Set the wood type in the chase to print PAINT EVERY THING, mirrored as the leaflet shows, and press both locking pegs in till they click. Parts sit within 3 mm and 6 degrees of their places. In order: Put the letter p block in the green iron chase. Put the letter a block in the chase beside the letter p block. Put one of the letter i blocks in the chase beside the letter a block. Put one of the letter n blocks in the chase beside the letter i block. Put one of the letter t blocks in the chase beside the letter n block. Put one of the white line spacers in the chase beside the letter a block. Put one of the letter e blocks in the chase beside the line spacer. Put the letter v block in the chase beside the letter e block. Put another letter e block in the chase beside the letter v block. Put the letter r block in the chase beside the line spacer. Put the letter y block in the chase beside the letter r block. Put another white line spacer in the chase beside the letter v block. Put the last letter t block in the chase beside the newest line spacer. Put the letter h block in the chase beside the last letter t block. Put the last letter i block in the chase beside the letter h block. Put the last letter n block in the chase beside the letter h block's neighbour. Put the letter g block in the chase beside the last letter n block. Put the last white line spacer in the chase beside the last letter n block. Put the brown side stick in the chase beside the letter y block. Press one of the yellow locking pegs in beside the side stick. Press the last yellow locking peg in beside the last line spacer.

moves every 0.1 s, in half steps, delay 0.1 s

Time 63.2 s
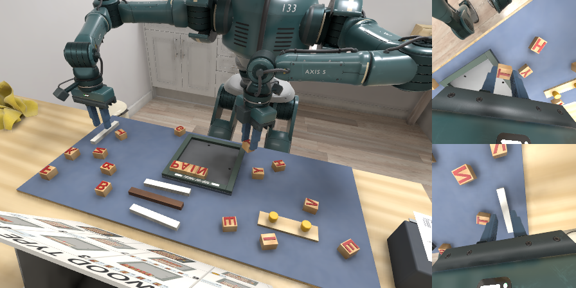C537 R416602402500600499403500526028e408535477 L526596380500600500558500419029e601532368

L463498466500396500500e469502499
L463498466498394501500e464496500
L461500467498394501500
L461502467498394501500
L461506467500396500500
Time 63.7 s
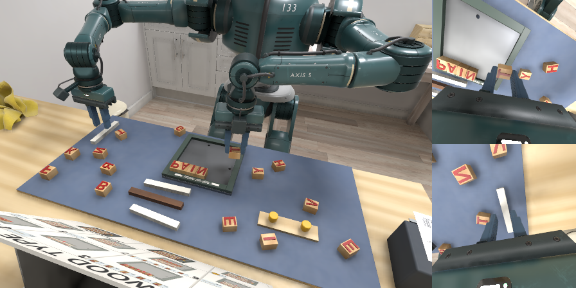C537 R416602402500600499404500526028e408534477 L516596372500600500600500504029e592533368

L461506467500396500500e465506505
L461508467498396501500e461502506
L463508466498398501500e459504507
L468510472498412501500
L474508477498428501500
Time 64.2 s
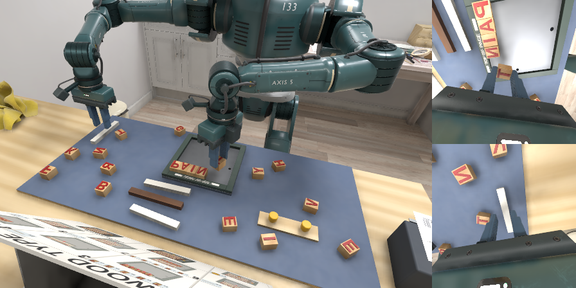C537 R416602402500600499404500526028e408534477 L506598363500600500554499584029e581535370

L484506487498454501500
L492502493498476501500
L498500497
hold
hold
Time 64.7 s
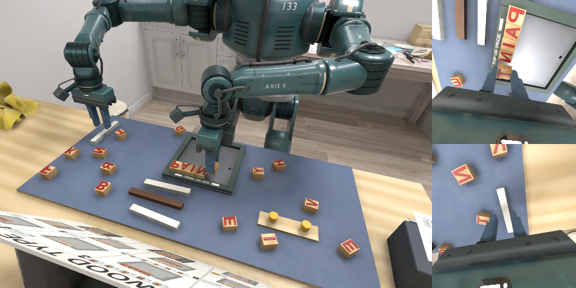C537 R416602402500600499403500526028e408534476 L503599360500600499527501596029e577536371

hold
L500500500
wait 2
L498512501502500499500
R500502500 L498526501
R499514508 L500532500
R498528514 L500530500
R497532512 L496520498
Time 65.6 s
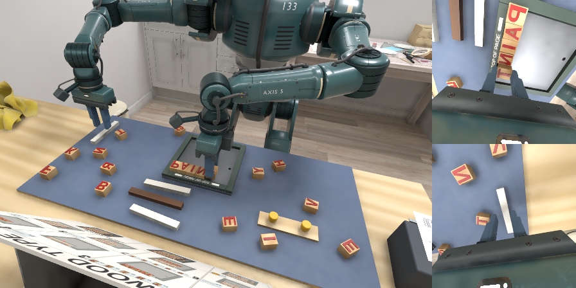C537 R416603403500600499404500526028e408534477 L502603360500600500527500596029e576539371

R499526506 L495510497
R500518500
R502512499500500500482 L500502500500500500510
R500506500 L500502500500500500508
hold
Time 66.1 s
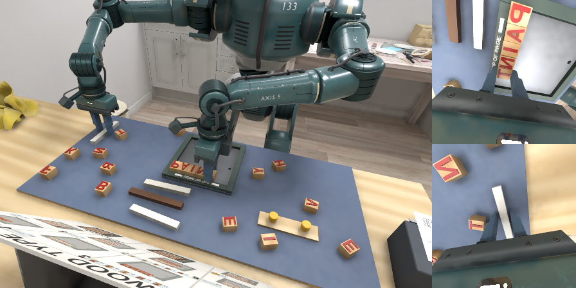C537 R416609404500600499404500526028e408535477 L502606360500600500527500596030e575540372

hold
hold
hold
R500496500500500500494 L500496500
R500482500 L500486500
R502464499 L500476500
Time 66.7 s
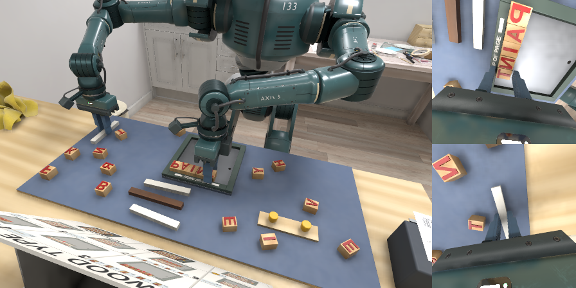C537 R415609405500600500404500526015e408535477 L502605360500600500527500596037e575540372

R509454495500496500500 L506476498500508500500e506478495
R521454491500488500500 L512480493500520500500e513482494
R548466477502472499500 L528486483500544500500e528492493
R575478463502456499500 L543488474500568500505e541490490
R596486457501446502500 L557490465500586500500e551492490
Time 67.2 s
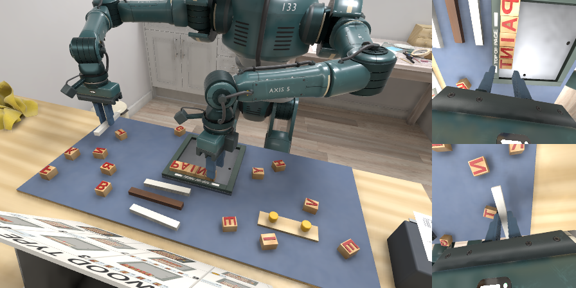C537 R423598401501600500401501512015e408534476 L506600357500600500549500587037e579537370

R605488455500440500500 L561490461500596500500e554490490
R608490453499438498500 L563490463502598499500
R608496453502438499500e518508414 L563492463502598499500
R607496451500438500500e526496408 L561490461500600500500
R608500453500440500500 L564496462500600500500
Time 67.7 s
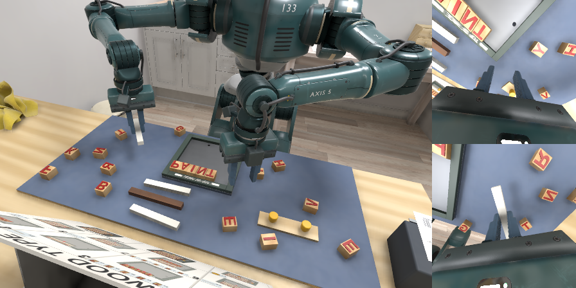C537 R448596390500600500408500462015e411536455 L521598348500600500597500526042e593534368

R608506453499440498500 L563498463500600500500
R607508451499440498500 L561496461500600500500
R606512454500438500500 L561498461500600500500
R602514455500440500500 L561500461499600498500e537494504
R589514460499448498500 L563502463499600498500e534490504
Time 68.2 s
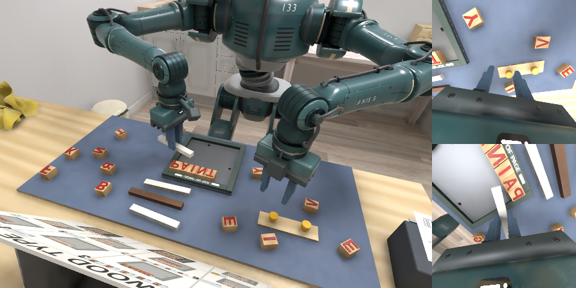C537 R480598376499600500448500414015e424538430 L539597337499600500573501431042e606534369

R572512468499460498500 L563502463500600500500
R546510481500474500500 L563504463502600499500
R524504489500486500500 L561504461500598500500
R508502497 L563508463500600500500
L563510463499600498500e522500505
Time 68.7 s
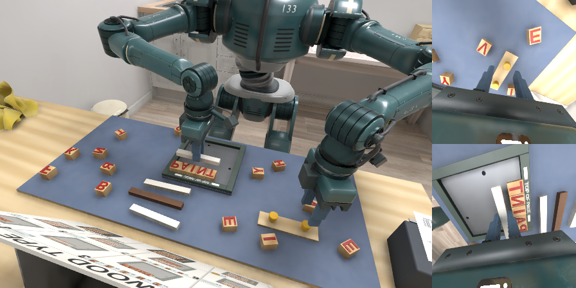C537 R494600370500600500474500403015e435540417 L556598326500600500489500401042e615534371

L561510461499600498500e522496508
L560510463500596500500e518500506
L552512469500584500500
L541510475500568500500
L526504484500544500500
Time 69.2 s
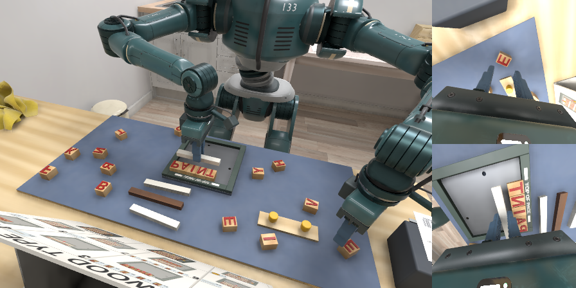C537 R494600370500600500474500404015e436540417 L571601317500600500418500443042e621535372

L514502492500522500500
hold
L502500499497502500500
hold
L500500500500500500500
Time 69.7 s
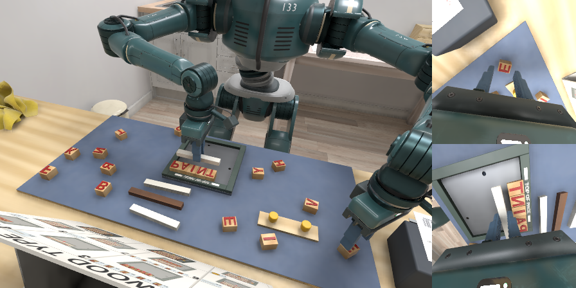C537 R494600370500600500474500404015e436540417 L574601315500600500410500457042e622536373

hold
hold
hold
R501504502
R501508502
R501514502
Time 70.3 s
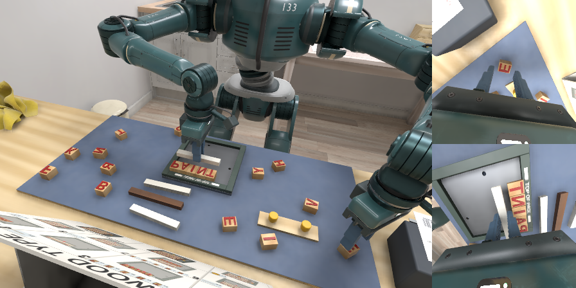C537 R494600370500600500474500404015e436540417 L574601315500600500410500456042e622536373

R501518502
R500524500
R499524498 L500502500
R497518500 L499514498
R497510502 L499528498
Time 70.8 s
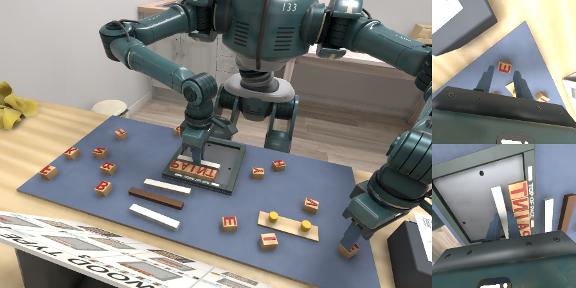C537 R494606371500600500474500404015e436542417 L574602315500600500410500456042e622536373

R497504502 L499532498
R498502501500500500510 L499528498500500500483
R500500500500500500504 L500516500
hold
hold
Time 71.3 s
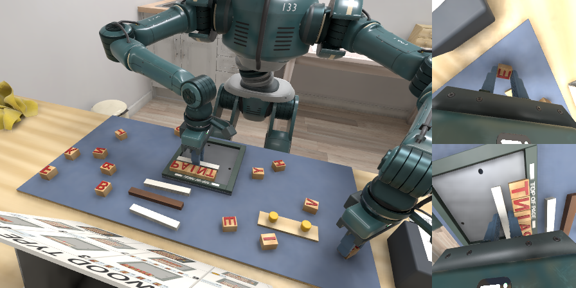C537 R494607371500600500474500404019e436543418 L574608315500600500410500456030e620539372

R500498500
R500486500 L500502500500500500493
R501476502 L500502500500500500504
R504480515
R508490529
R509498534
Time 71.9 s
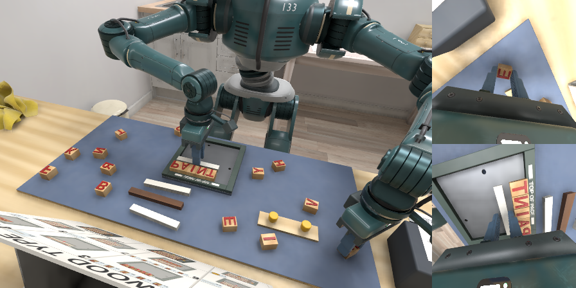C537 R494604371500600500474500404019e435541418 L574608315500600500410500456029e620539372

R508506529
R505518519
R502524506
R498518491
R496506485
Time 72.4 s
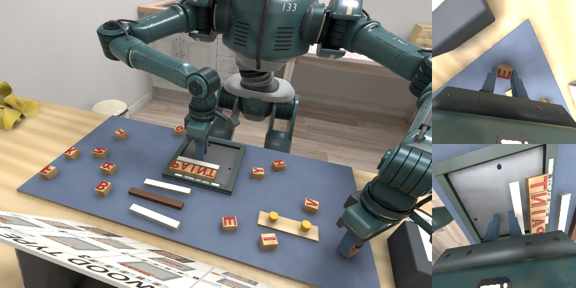C537 R496606378500600500474500404019e433543420 L574608315500600500410500456029e620539372

R496500485
R497500487 L500498500
R498500488 L500482500
R498500491 L500464500
L494454502500498500500
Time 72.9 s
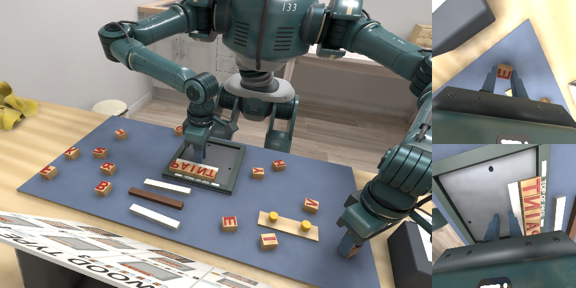C537 R495607375500600500474500404019e435543419 L574608315500600500410500456029e621539372

L485456510500496500500e502476499
R500498503 L463468524500490500500e493478495
R501496507 L443480538500486500500
R502482506 L428488547500482500500
R498470501500502500500 L423490551500480500500
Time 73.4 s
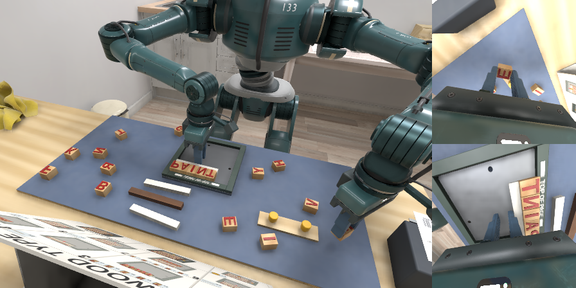C537 R495607375500600500474500404019e434543419 L566597320500600500413500450029e620534372

R490466497500508500500 L423492554503480500500
R478470495500518500500e494492505 L423492554501480502500e464492490
R448474490500540500500e475482523 L420494553500478500500
R418480484500564500523e462478535 L420494553500478500500
R396484478500580500500 L420496553500480500500
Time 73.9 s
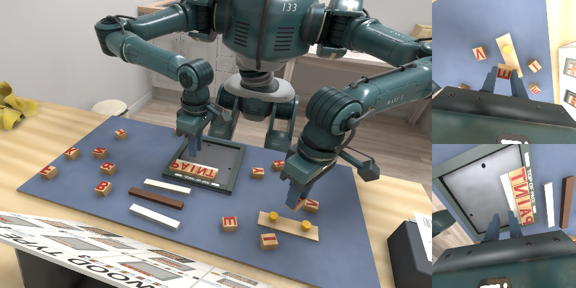C537 R492599374500600500464500407019e431539421 L548595333500600500423500436029e612532370

R387488477500588500500 L420498553501480502500
R384492477498590501500 L420498553501478502500
R384500477498590501500 L421500555500478500500
R383508475498590501500 L421502552500480500500e436498500
R389512476498588501500 L421504552500480500500
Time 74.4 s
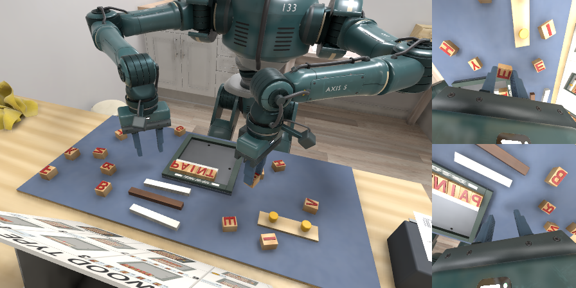C537 R460596368500600500406500467042e421537433 L524594349500600500439500421029e597533368

R403516480500576503500 L421504552500480500500
R421516484501560502500 L421506555500480500500
R450512489500540500500 L421508555501478502500
R475506494498520501500 L420510553501478502500e428504519
R492502499 L421510552498480501500
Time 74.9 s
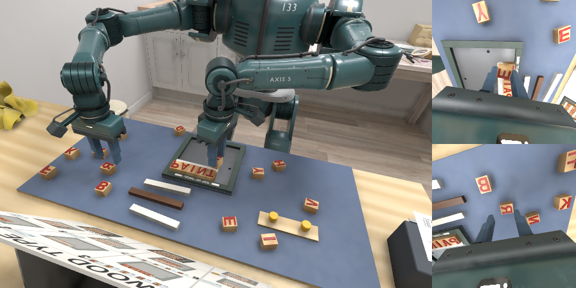C537 R437600363501600501404500527042e420539436 L505595362501600500453500412029e577534370

R497500500 L423510551498480501500
R500500500500500500500 L435510544500482500500
L447508537500486500500
L467506523
L483504511500496500500
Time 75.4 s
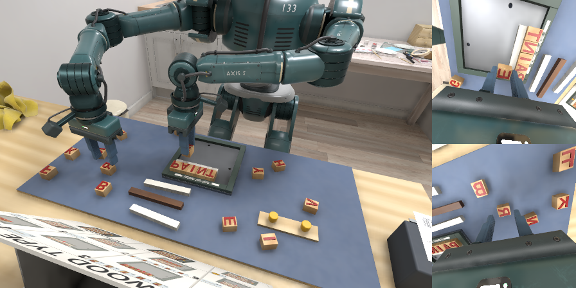C537 R435600362500600500405500533042e419539436 L484598376501600500472500404029e559536378

R502500499
L498500501
hold
hold
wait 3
L500512500
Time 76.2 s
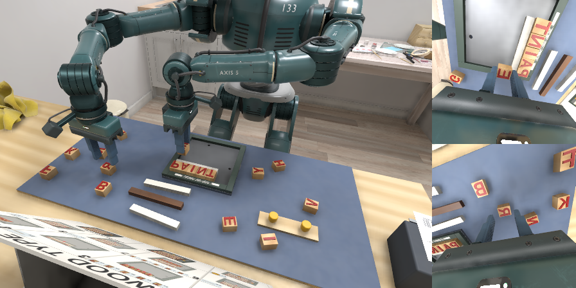C537 R435600362500600500405500532042e420539436 L482599378501600500473500404029e557537379

L500524500
L500530500498500501500
L500528500
L499520498
L495510497
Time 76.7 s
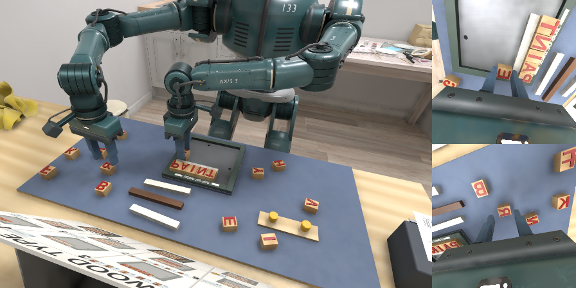C537 R435600362500600500405500532042e420539436 L482605378500600500473500404029e557540379

hold
L500502500500500500510
L500500500500500500508
L500500500
hold
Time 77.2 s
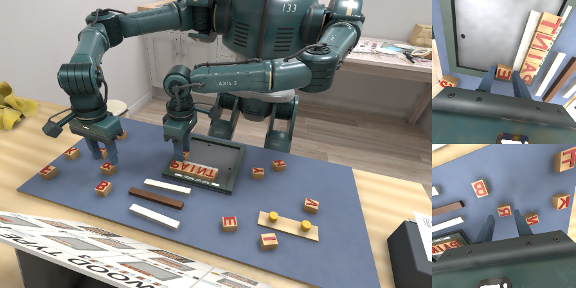C537 R435600362500600500405500532042e420539436 L481606377500600500473500404037e556541380

L500498500
L500488500
L502478499e500484497
L508476497501504502500e511478491
L521480491500512500500e520486487
L551482477500530500500e547488473
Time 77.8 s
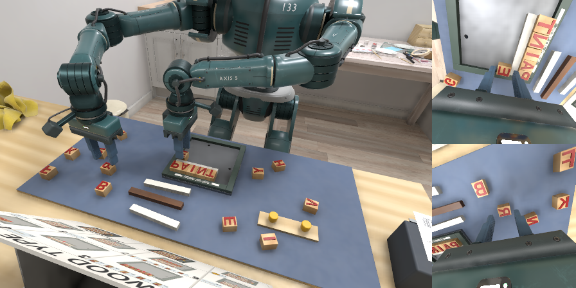C537 R435600362500600500405500532042e420539436 L482602377500600500472500404037e557538379

L578482466500548500505
L598486456500558500500
L608488453502564499500
L611490450502568499500
L611492450502568499500e603486485
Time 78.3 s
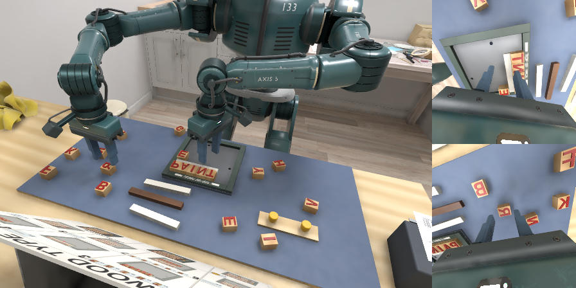C537 R435600362500600500405500532042e420539436 L500598369499600500439499421042e578535370

L611496450500566500500e603486492
Re500500500 L611500453499566498500e604494499
L612506452500568497500e601500509
L608506450500568500500e590496513
L609514451500568500500e590502520
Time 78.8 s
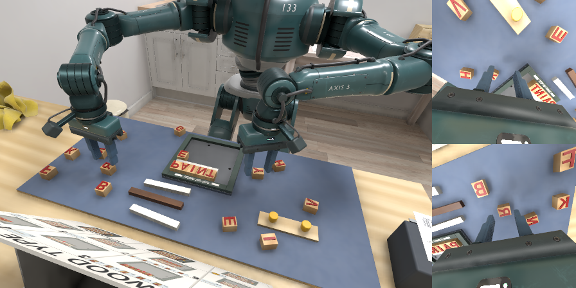C537 R435600362500600500405500532042e420538436 L533597354500600500402500478042e607533369

L606514454500566500500e579500522
L593514459500556497500e563498521
L576514467500546497500
L547508478500530500500
L524504489500516500500
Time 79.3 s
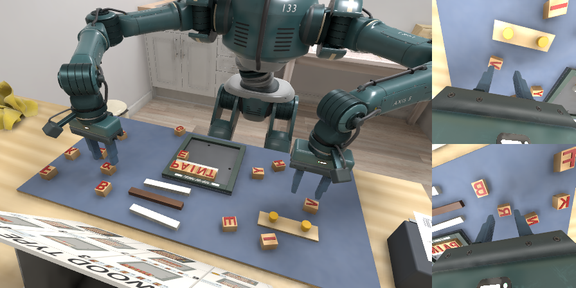C537 R435600362500600500405500532042e420539436 L559601342500600500405500532042e626533374

L509502495
hold
hold
hold
hold
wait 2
